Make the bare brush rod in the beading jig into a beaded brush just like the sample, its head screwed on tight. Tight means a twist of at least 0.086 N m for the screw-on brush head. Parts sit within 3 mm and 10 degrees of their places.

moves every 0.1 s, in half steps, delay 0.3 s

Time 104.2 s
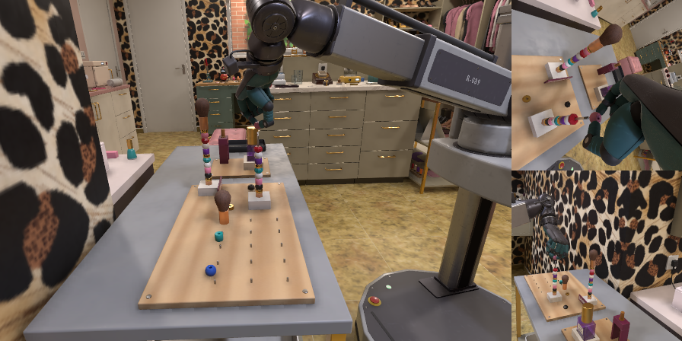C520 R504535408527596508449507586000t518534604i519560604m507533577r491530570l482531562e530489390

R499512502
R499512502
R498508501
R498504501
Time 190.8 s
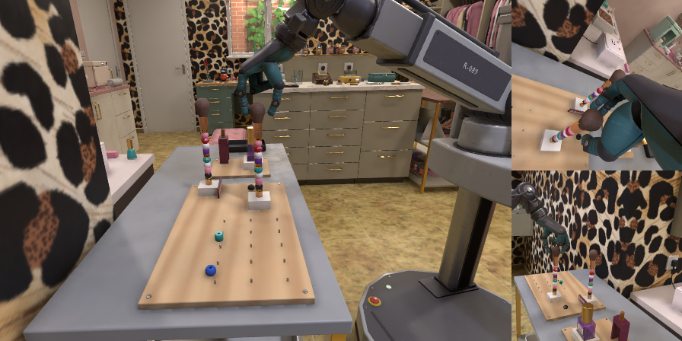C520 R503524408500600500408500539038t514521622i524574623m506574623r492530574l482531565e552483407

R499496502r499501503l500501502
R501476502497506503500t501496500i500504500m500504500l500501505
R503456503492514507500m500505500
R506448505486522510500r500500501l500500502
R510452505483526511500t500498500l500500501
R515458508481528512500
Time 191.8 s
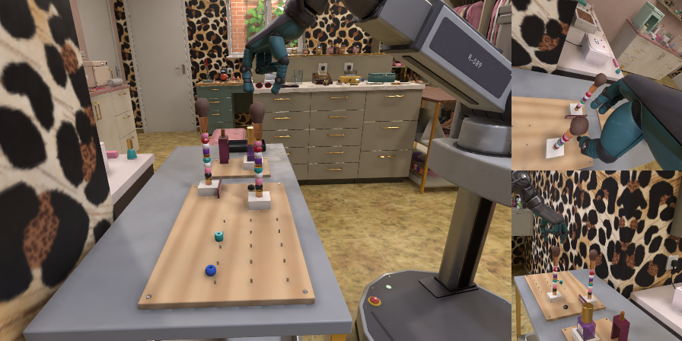C520 R506511408488598487419498558047t515517622i524578623m506579623r491532579l482532570e559473409

R537480512488520508500
R523488508493512504500
hold
R498500501
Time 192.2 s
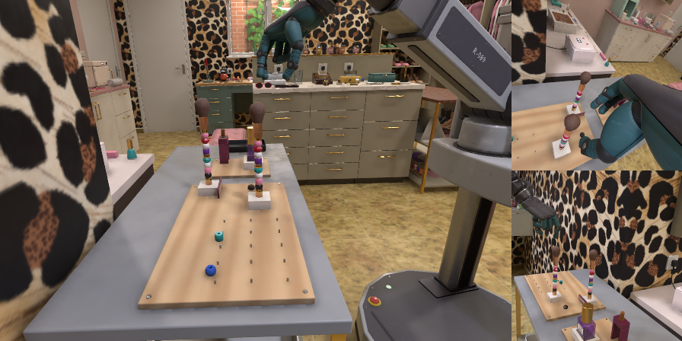C520 R513505410476595478430499572047t515517622i524578623m506579623r491532579l482532570e568471410

hold
hold
hold
hold
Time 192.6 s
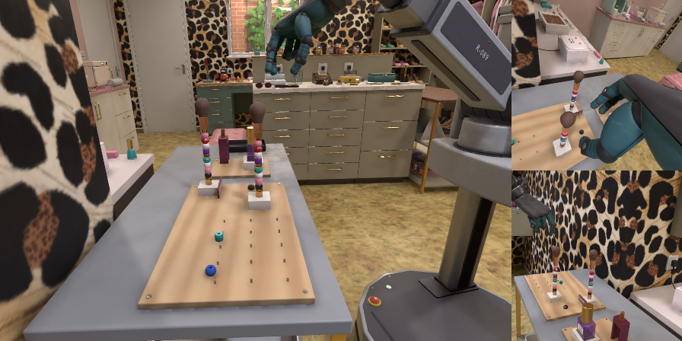C520 R516504411474594477433500574047t515517622i524578623m506579623r491532579l482532570e570471410

hold
hold
hold
hold
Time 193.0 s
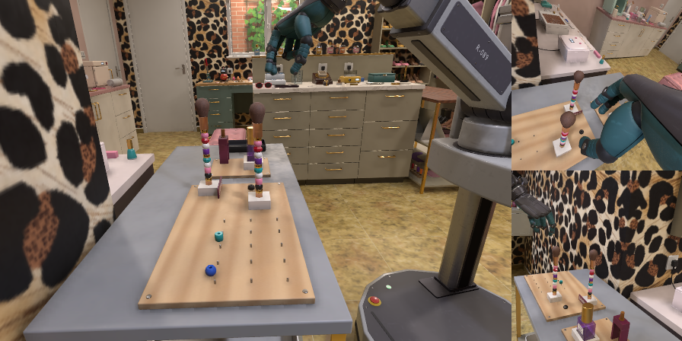C520 R516504411475594477433500574047t515517622i524578623m506579623r491532579l482532570e570471410

hold
hold
hold
hold
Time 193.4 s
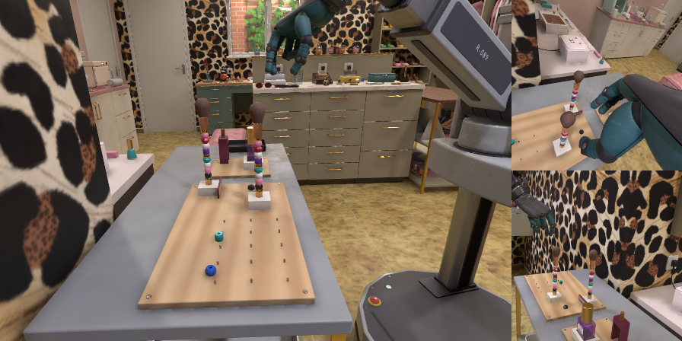C520 R516504411475594477433500574047t515517622i524578623m506579623r491532579l482532570e570471410

done
